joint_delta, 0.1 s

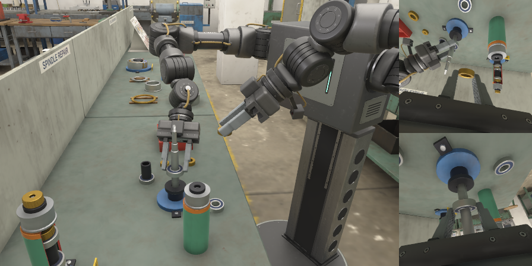R joints 94 26 -104 106 -37 -20 112, 592 -15 929, 45 55 -71, -77 63 0, 46. L joints 118 38 -100 128 -55 -14 142, 533 111 1081, 55 -45 -70, 63 78 0, 30. Torso joints 679. Base. Camera 909 569 1353, -50 -75 -44, -84 55 2

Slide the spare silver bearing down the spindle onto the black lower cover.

R476494492481511497479491 L498499499495501502495470 B500500500
